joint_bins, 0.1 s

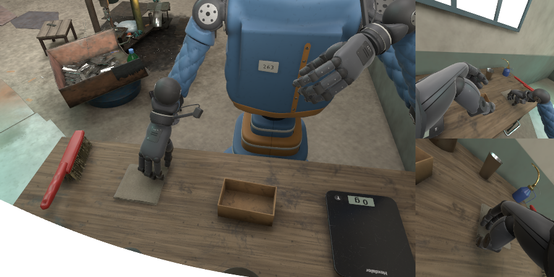R joints 33 25 -4 122 14 -106 26, 544 -323 820, 0 0 -100, 96 -27 0, 29, tips 17 23 124, 25 69 125, 6 69 125, -14 68 121. L joints 75 22 -28 125 63 -89 81, 484 14 1108, -8 -76 -64, -98 17 -9, 47, tips 17 -15 124, 26 -78 125, 6 -78 124, -15 -79 121. Torso joints 234. Camera 1049 -83 1478, -69 -14 -71, -17 99 -4

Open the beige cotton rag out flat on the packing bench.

128 128 128 128 128 128 128 54 128 129 128 128 127 128 128 127 128 128 127 128 128 128 128 128 128 128 128 125 128 128 128 128 128 128 128 128 128 128 128 128 128
